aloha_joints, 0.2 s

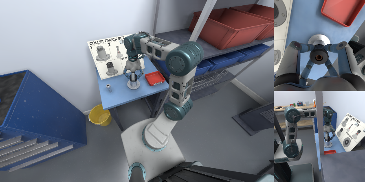R joints 64 -84 10 96 -1 74 -137, 477 -16 96, 0 1 -100, -93 36 0, 51, tips 0 -35 156, 34 0 157, 0 34 157, -36 0 157. Torso joints 490. Camera 8 137 602, 54 -21 -81, -36 -93 0
[1.112, -1.471, 0.182, 1.673, -0.021, 1.285, -2.393, 0.32, 0.000, -0.035, 0.156, 0.034, 0.000, 0.157, 0.000, 0.034, 0.157, -0.036, 0.000, 0.157, 0.490]

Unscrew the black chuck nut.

[1.168, -1.532, 0.222, 1.614, -0.009, 1.308, -2.857, 0.31, 0.000, -0.037, 0.156, 0.036, 0.000, 0.157, 0.000, 0.036, 0.157, -0.037, 0.000, 0.157, 0.490]
